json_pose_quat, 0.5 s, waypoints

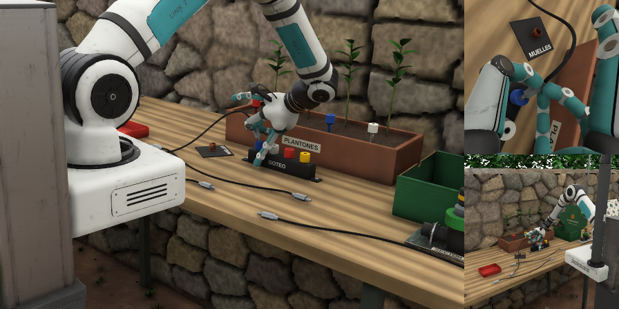R 629 202 92, -4 80 -60, 99 -3 -11, 7, tips 0 -12 133, 89 -29 145, 6 7 132, -5 12 133, -96 -31 143. Base. Camera -327 -732 476, 65 69 -33, 74 -68 4
{"arm": {"position": [0.629, 0.202, 0.092], "rotation": [0.342, -0.661, -0.605, -0.284], "gripper": 0.007, "thumb": [0.000, -0.012, 0.133], "index": [0.089, -0.029, 0.145], "middle": [0.006, 0.007, 0.132], "ring": [-0.005, 0.012, 0.133], "little": [-0.096, -0.031, 0.143]}, "base": [0.000, 0.000, 0.000]}

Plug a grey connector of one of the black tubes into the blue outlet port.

{"arm": {"position": [0.630, 0.181, 0.091], "rotation": [0.324, -0.673, -0.612, -0.262], "gripper": 0.000, "thumb": [0.000, -0.003, 0.126], "middle": [0.001, 0.001, 0.126], "ring": [-0.002, 0.004, 0.127], "little": [-0.100, -0.032, 0.140]}, "base": [0.000, 0.000, -0.001]}
